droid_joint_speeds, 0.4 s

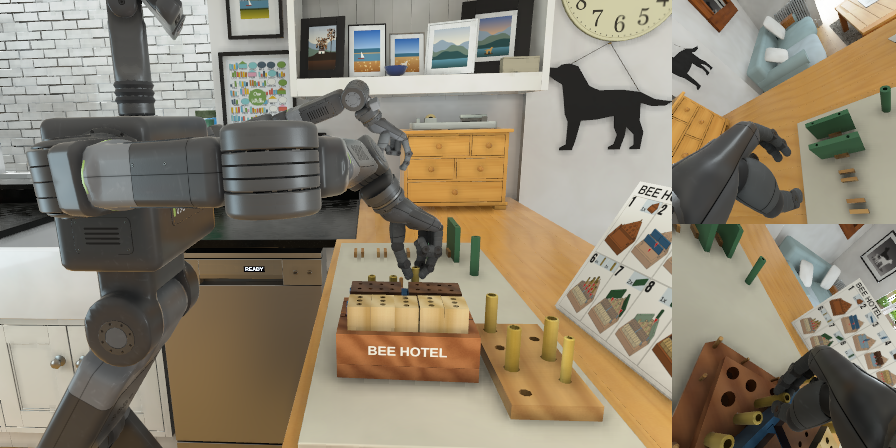R joints 94 28 -96 107 -121 68 -125, 485 -24 135, 5 -11 -99, 87 49 -1, 5, tips 14 33 124, 20 53 125, 4 54 126, -10 40 66, -21 39 60. L joints 113 79 -94 96 74 -78 36, 470 498 265, 1 0 -100, -94 -34 0, 44, tips 15 -17 125, 24 -76 126, 6 -76 125, -10 -40 67, -21 -39 60. Torso joints 374. Base. Camera 408 -805 404, -8 97 -23, 100 7 -2

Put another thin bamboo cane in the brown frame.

[0.00, 0.00, -0.07, 0.00, -0.04, -0.06, 0.04, 1.00, 0.000, 0.000, 0.000, 0.000, 0.000, 0.000, 0.000, 0.000, 0.000, 0.000, 0.000, 0.000, 0.000, 0.000, 0.000, 0.00, 0.00, 0.00, 0.00, 0.00, 0.00, 0.00, 0.54, 0.000, 0.000, 0.000, 0.000, 0.000, 0.000, 0.000, 0.000, 0.000, 0.000, 0.000, 0.000, 0.000, 0.000, 0.000, -0.002, 0.000, 0.000, 0.000]
